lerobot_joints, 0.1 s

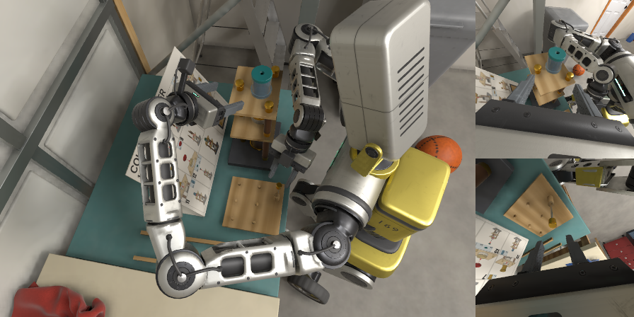R joints 93 15 -81 136 -98 71 -142, 218 75 181, 4 48 -88, -100 7 0, 44. L joints 108 45 -76 92 -33 74 -45, 397 52 414, -17 -84 -52, -98 20 1, 76. Torso joints 285. Base. Camera 112 405 971, 28 -36 -89, -85 -53 -5
{"right_j1.pos": 93.4, "right_j2.pos": 14.9, "right_j3.pos": -81.3, "right_j4.pos": 135.6, "right_j5.pos": -98.1, "right_j6.pos": 71.3, "right_j7.pos": -142.3, "right_grip.pos": 40, "left_j1.pos": 107.8, "left_j2.pos": 45.0, "left_j3.pos": -75.7, "left_j4.pos": 92.4, "left_j5.pos": -32.5, "left_j6.pos": 74.0, "left_j7.pos": -44.8, "left_grip.pos": 69, "t1.pos": 285.0, "forward.pos": 0.0, "left.pos": 0.0, "turn_left.pos": 0.0}

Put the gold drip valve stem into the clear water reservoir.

{"right_j1.pos": 91.6, "right_j2.pos": 15.9, "right_j3.pos": -82.5, "right_j4.pos": 136.2, "right_j5.pos": -99.9, "right_j6.pos": 69.5, "right_j7.pos": -144.7, "right_grip.pos": 40, "left_j1.pos": 107.8, "left_j2.pos": 45.0, "left_j3.pos": -75.7, "left_j4.pos": 92.4, "left_j5.pos": -32.5, "left_j6.pos": 74.0, "left_j7.pos": -44.8, "left_grip.pos": 69, "t1.pos": 285.1, "forward.pos": -0.2, "left.pos": 0.0, "turn_left.pos": 0.0}
